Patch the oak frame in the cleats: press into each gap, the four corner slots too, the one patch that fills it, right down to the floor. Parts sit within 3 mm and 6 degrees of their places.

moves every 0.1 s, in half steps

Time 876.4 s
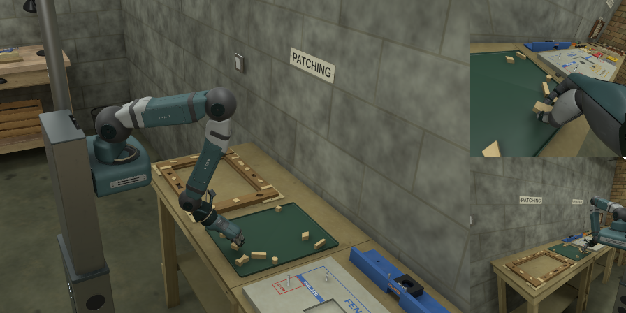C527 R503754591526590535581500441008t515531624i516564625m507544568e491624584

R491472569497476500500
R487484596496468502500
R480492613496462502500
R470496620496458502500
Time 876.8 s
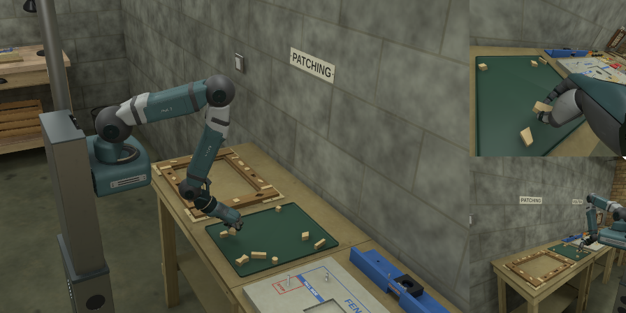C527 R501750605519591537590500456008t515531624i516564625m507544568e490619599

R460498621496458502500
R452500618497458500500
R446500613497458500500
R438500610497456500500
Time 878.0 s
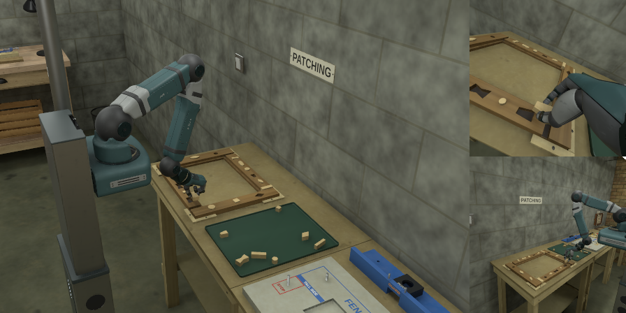C527 R462750662487594531592500539008t515531624i516563625m507544568e463619653

R486516510
R495512504
R499506502
hold
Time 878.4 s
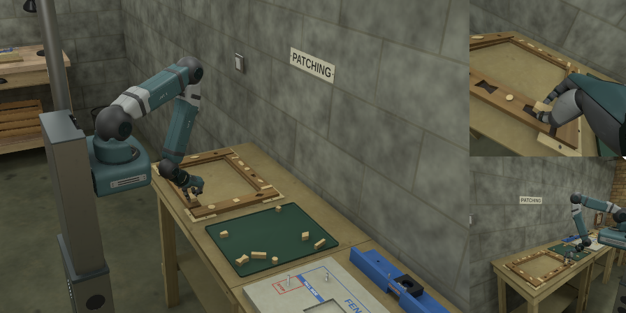C527 R459753663486594530590500543008t515531624i516563625m507544568e462622656

hold
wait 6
R494504508500496500500
R490508518500494500500
R487512522501492498500
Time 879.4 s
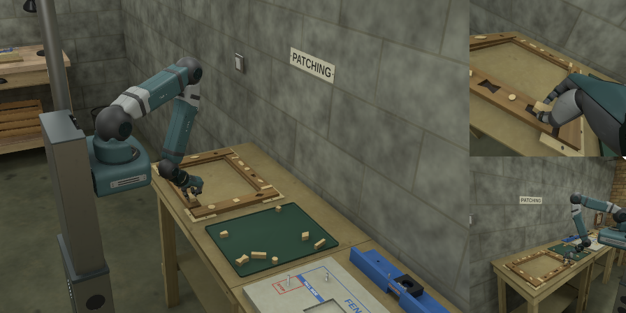C527 R458754665485594530589500545008t515531624i516563625m507544568e461622657

R488512521501492498500
R494510513
hold
R500504500
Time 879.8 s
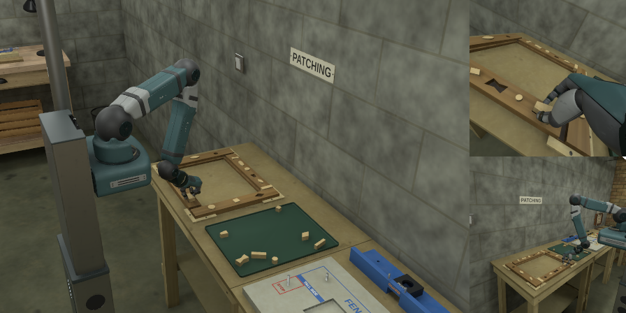C527 R457756668485594530588499548008t515531624i516563625m507544568e459624659

hold
hold
R501502498
hold
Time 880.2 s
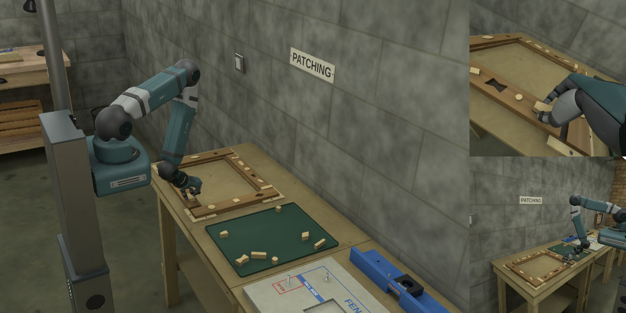C527 R457756668485594530588499548008t516531624i516563625m507544568e459625659

R500502497
hold
R500504500
R502502501
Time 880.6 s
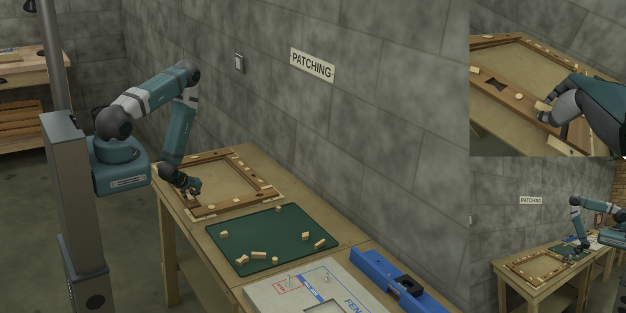C527 R456757668485594530588499548008t516531624i516563625m507544568e459625659

hold
hold
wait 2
R500502500
R500504500
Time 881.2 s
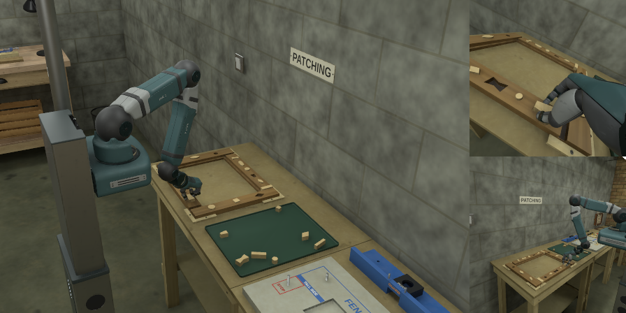C527 R456757668485594530588499548008t516530624i516563625m507544568e459626659

hold
hold
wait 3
Rt500502500i500498500
Rt500501500i500500501
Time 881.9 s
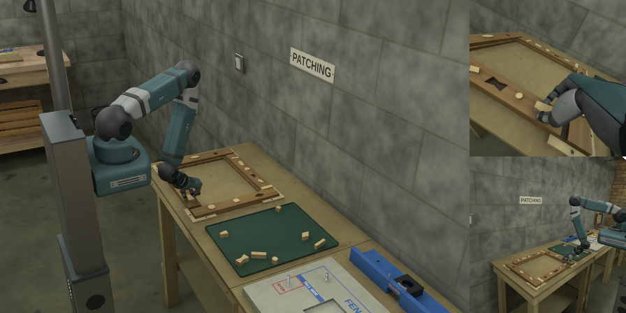C527 R456757668485594530588499548009t516530624i515564626m507544568e459626659

Rt500498500i500502500
Rt500496500i500504500
Rt500492500i500508499m500500502
Ri500506500
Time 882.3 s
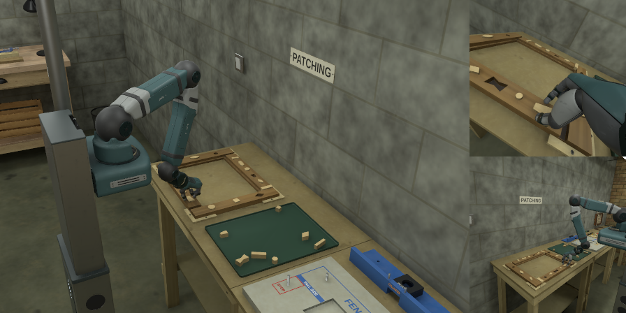C527 R457757668485594530588499548017t516525624i515570626m507544569e459626659

hold
Rm499499504
hold
hold
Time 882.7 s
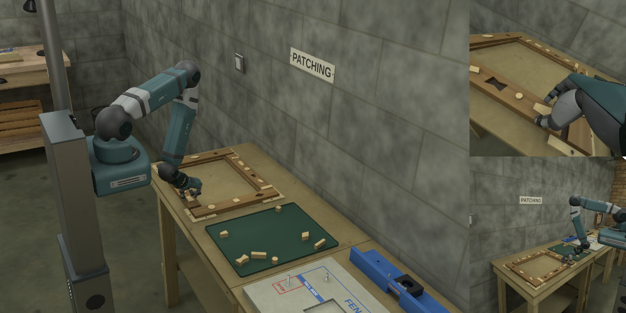C527 R457757668485594530588499548020t516522624i516572626m506543573e459626659

R500496500t499500500
R500490500
R498484499
R495478497
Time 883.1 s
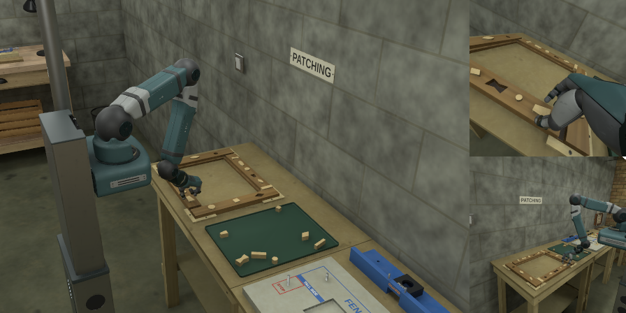C527 R456755668485594530588499548020t515522624i516572626m506543574e459624659

R484482491499498502500
R470490484497494500500
R470502484
R482512490
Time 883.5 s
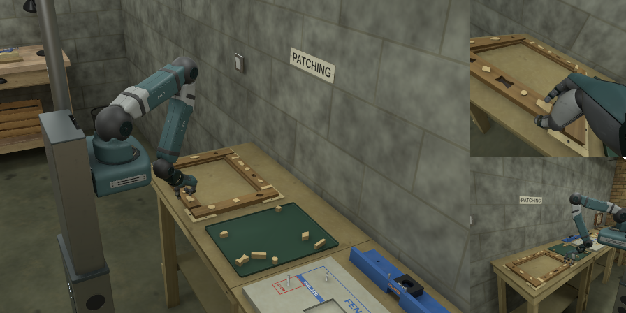C527 R451754665483594528586500551020t515522624i516572626m506543574e457623660

R496516499
R499516502500500500500
R500512500
hold
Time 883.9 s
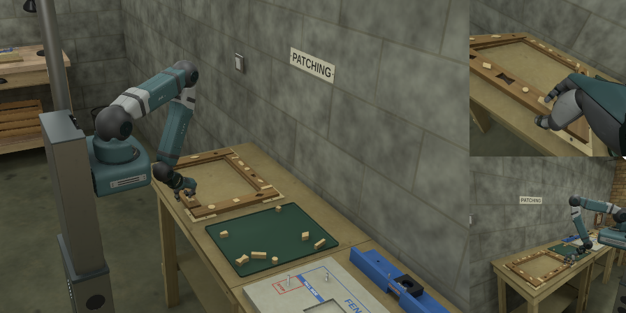C527 R451756665483594529586500551020t515522624i516571626m506543574e458626661

hold
Ri499500499
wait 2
Ri499501500
hold
R498494499i499501501
R498478499
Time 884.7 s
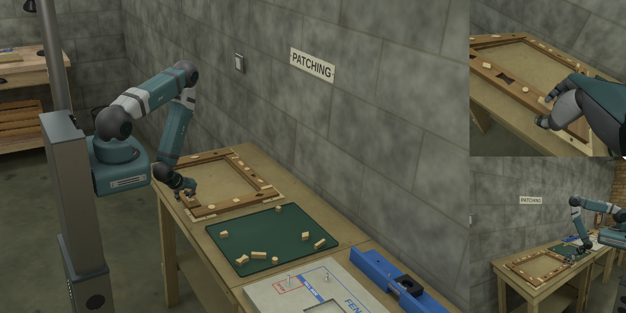C527 R451756665483594529586500551021t515522624i515572625m506543574e457626661

R508452496500502500500
R524428487498506499500i500499500
R545428470496514499500
R568450452494520498500
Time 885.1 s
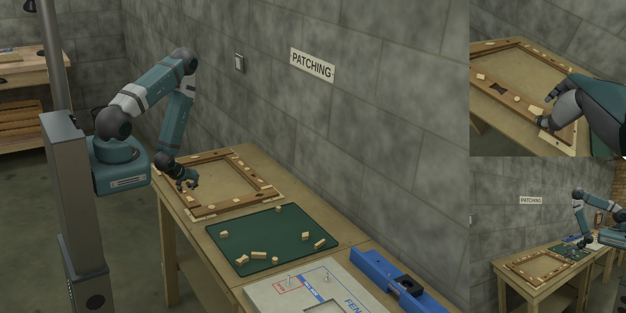C527 R456744662485595528589500546021t515522624i515572626m506543574e459612654

R582474435492526497500
R588490422491528496500
R585496413491530496500
R581498405491530496500
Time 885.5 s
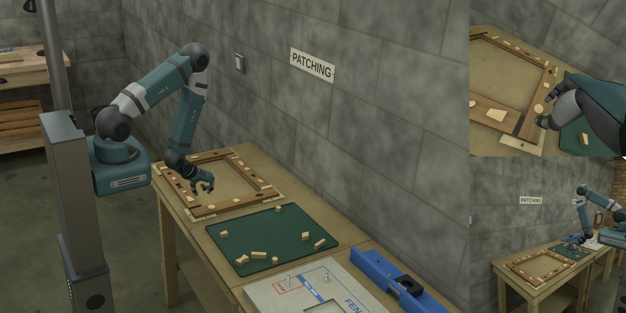C527 R473740648493597525596500528021t515522624i515572626m506543574e470605637

R572500399490530498500
R566500395491530499500
R557500391491530499500
R549500391491528499500
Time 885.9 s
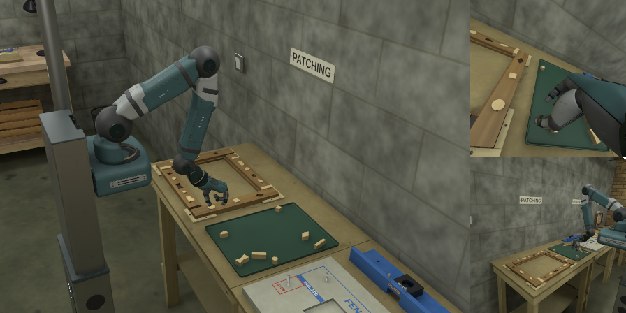C527 R486740627498598520600500507021t515522624i515572626m506543574e479603618

R536500406491524499500
R524500431494516498500
R511500459496508499500
R505500482497504500500
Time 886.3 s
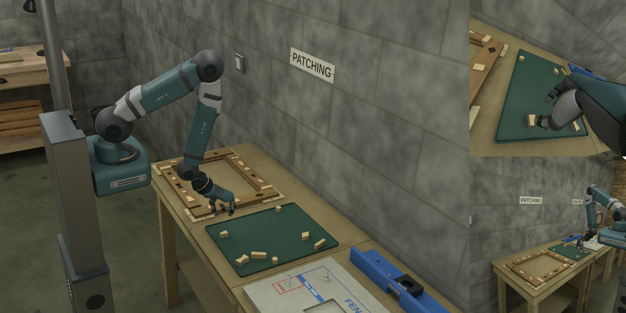C527 R492740613501599516600500495021t515522624i515572626m506543574e481603605

R503500492
hold
hold
hold
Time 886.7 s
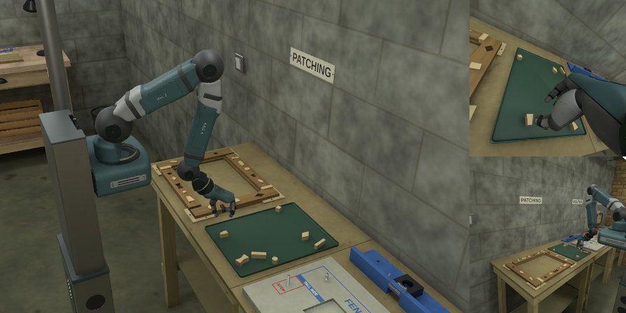C527 R492740612501599516600500495021t515522624i515572626m506543574e481602604

hold
hold
R504504491503506500500t500505500i500494500
R510506478506514499500
R520512453508526499500t500502500i500497500
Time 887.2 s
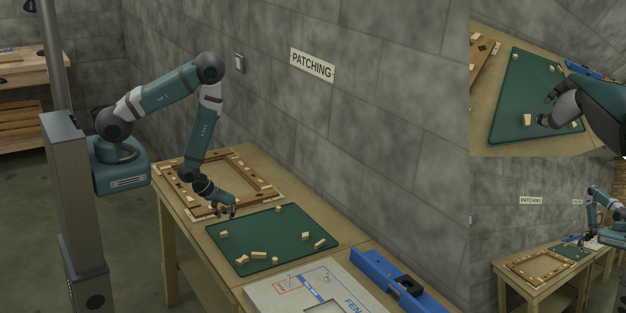C527 R494741609502598518599500488015t515526624i515568626m506543574e482603603

R530518433512538496500t501504499i501495499m500500499
R531522417515546496500t500501500i500499500m500500501
R530522408516550494500t500501500i500499500
R524522402515550493500
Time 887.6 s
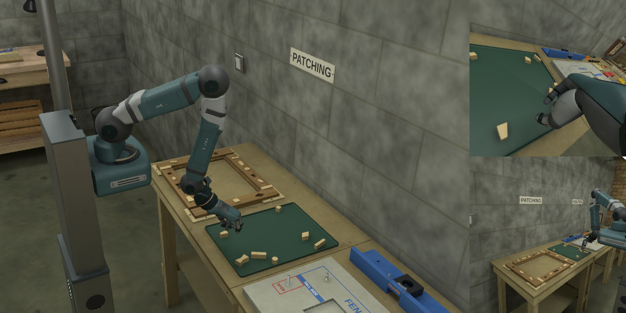C527 R500745593512596526590500456013t515527624i515566626m506543574e486609589

R518524400514550490500
R511522403514546490500
R507522410512542489500
R502516431508532491500
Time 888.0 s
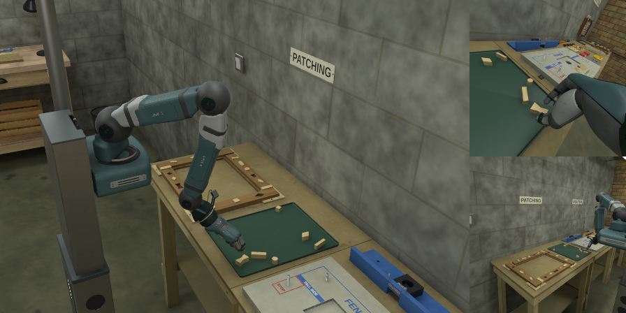C527 R504750575528592529572500431013t515527624i515566626m506543574e486616573

R499510453505522493500
R498504474
hold
R500500497500500500500
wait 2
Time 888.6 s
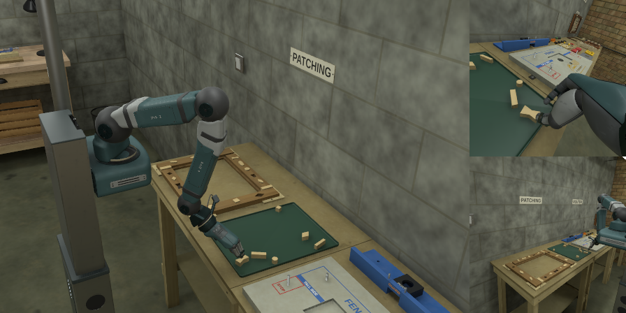C527 R504751570532591529567500426013t515527624i515566626m506543574e486619568

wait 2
R507500507500498500500
R514502515500494500500
R522512520500492500500
R523524523500492500500
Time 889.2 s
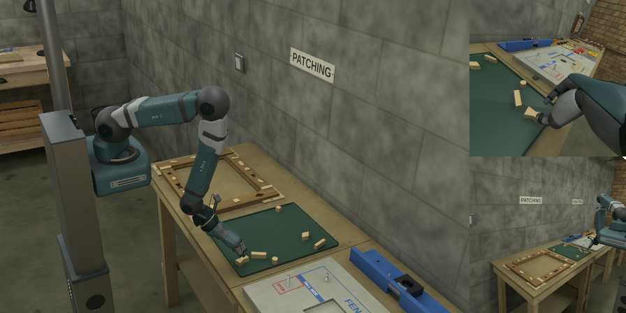C527 R506752573530591529570500428013t515527624i515566626m506543574e487619570

R516534516
R505538506500498500500
R499532502
R500522500
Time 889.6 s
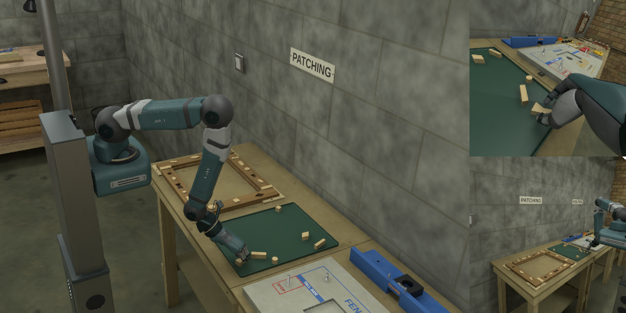C527 R508759575530591530571500430013t515527624i515566626m506543574e489626572

R500512500
hold
hold
hold
Rt500504500i500494500
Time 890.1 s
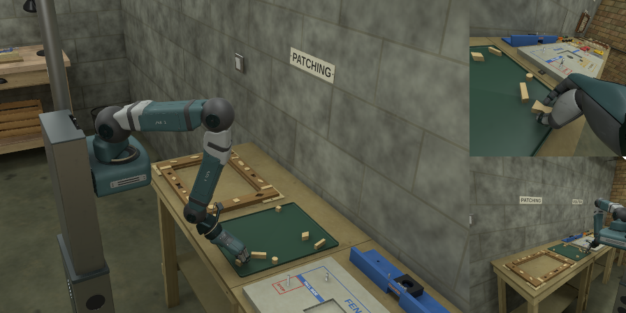C527 R508760575530591530571500430013t515527624i515566626m506543574e489628572

hold
Rt500504500i500494500
Rt500504500i501494500
Ri501494500
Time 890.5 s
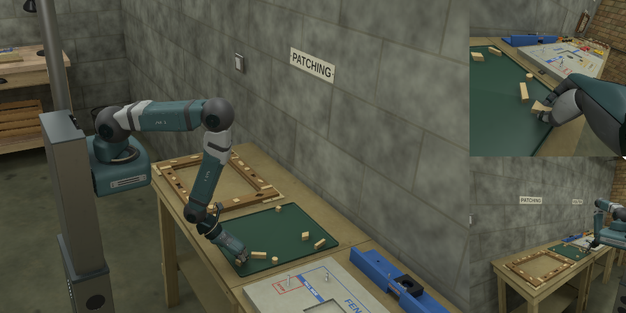C527 R508760575530591530571500430004t515532624i516559626m506543574e489628571

Rt500504500i501493500
Rt500502499i500496498m500500499
Rt500504499i500496498m500500497
hold
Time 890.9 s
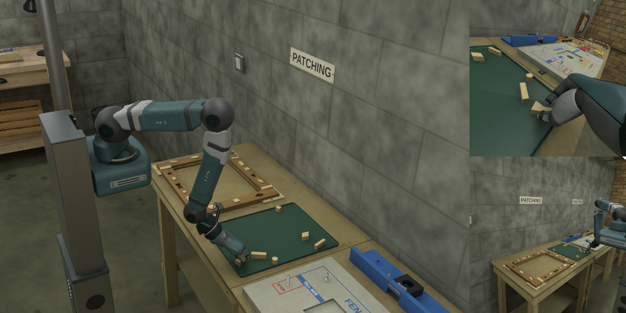C527 R508760575530591530571500430003t515532624i516557626m506543573e489628571

Rm500500497
Rm500500497
hold
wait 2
R500500500502504497500
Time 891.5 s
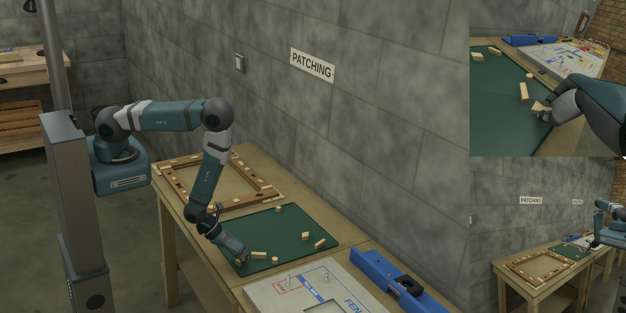C527 R508760575530591530571500430003t515532624i516557626m506543570e489628572

R498502499506508495500
R497502500511514488500
R496502499514518483500m500500499
R494504498518522478500
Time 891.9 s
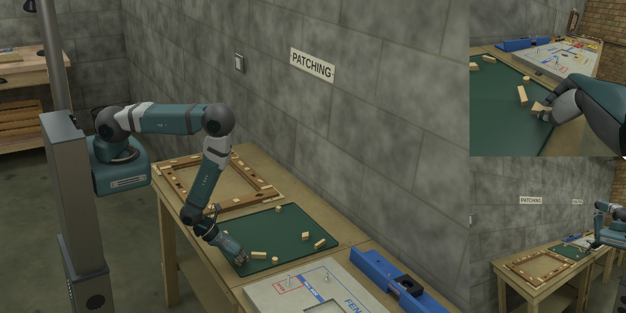C527 R508760575539586533565500424003t515532624i516557626m506543569e490632571

R494504498519522477500
R496506499518520474500
R496506499517518473500
R496504499514514476500
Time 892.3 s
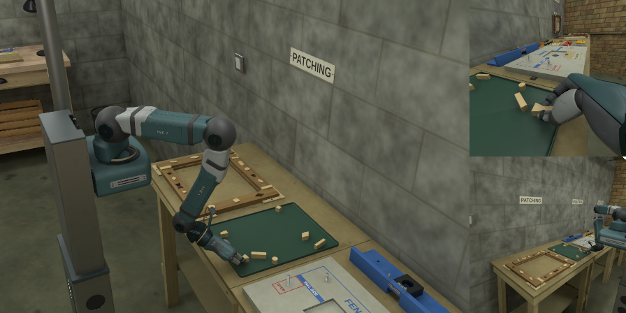C527 R507761575561571536552500414003t515532624i516557626m506544569e491643570

R496502499510510482500
R498494499
R498486499
R500476500
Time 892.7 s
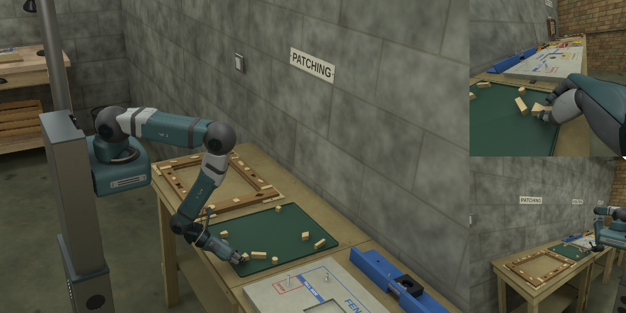C527 R507759575566566537549500413003t515532624i516557626m506544569e491646570

R500472500
R500478500
hold
hold
hold
